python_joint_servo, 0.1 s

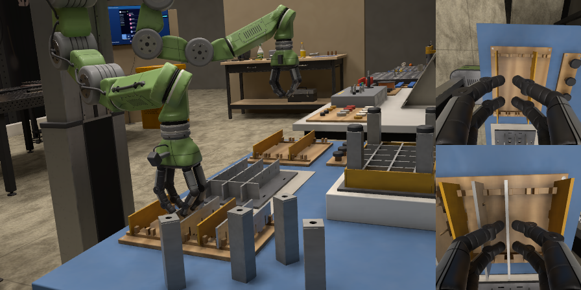R joints 23 -12 59 49 139 120 -64, 470 -364 55, 0 0 -100, -100 0 0, 10, tips 18 -13 147, 18 13 147, -18 13 147, -18 -13 146. L joints 33 -17 82 49 118 151 -96, 425 424 195, 0 0 -100, 100 0 0, 10, tips 19 13 147, 18 -13 146, -18 -12 146, -18 13 147. Torso joints 793. Base. Camera 988 -1152 385, -46 86 -21, 89 46 -7
right.servo_j([0.405, -0.205, 1.038, 0.863, 2.432, 2.087, -1.117])
right.gripper.move(0.010)
right.move_thumb(0.018, -0.013, 0.147)
right.move_index(0.018, 0.013, 0.147)
right.move_middle(-0.018, 0.013, 0.147)
right.move_ring(-0.018, -0.013, 0.146)
left.servo_j([0.582, -0.302, 1.436, 0.853, 2.051, 2.629, -1.670])
left.gripper.move(0.010)
left.move_thumb(0.019, 0.013, 0.147)
left.move_index(0.018, -0.013, 0.146)
left.move_middle(-0.018, -0.012, 0.146)
left.move_ring(-0.018, 0.013, 0.147)
torso.move(0.793)
base.move(0.000, 0.000, 0.000)

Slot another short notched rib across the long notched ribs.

right.servo_j([0.404, -0.205, 1.031, 0.864, 2.436, 2.078, -1.112])
right.gripper.move(0.001)
right.move_thumb(0.018, -0.007, 0.147)
right.move_index(0.018, 0.008, 0.147)
right.move_middle(-0.018, 0.007, 0.147)
right.move_ring(-0.018, -0.008, 0.146)
left.move_thumb(0.019, 0.012, 0.146)
left.move_index(0.018, -0.013, 0.147)
left.move_ring(-0.018, 0.012, 0.147)
